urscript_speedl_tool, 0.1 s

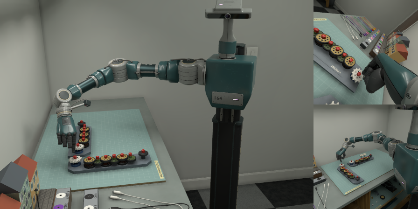R -354 609 1232, 2 100 -8, 34 -8 -94, 0, tips 21 44 80, 17 49 125, 6 43 74, -10 40 66, -22 39 59. Base. Camera 702, 0 32 95, 100 1 0

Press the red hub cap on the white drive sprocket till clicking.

speedl(in_tool([0.001, 0.004, -0.071, 0.06, -0.02, 0.00]), a=5)
rq_move(255)
set_thumb([0.000, 0.000, 0.000])
set_index([0.000, 0.000, 0.000])
set_middle([0.000, 0.000, 0.000])
set_ring([0.000, 0.000, 0.000])
set_little([0.000, 0.000, 0.000])
set_base([0.000, 0.000, 0.00])
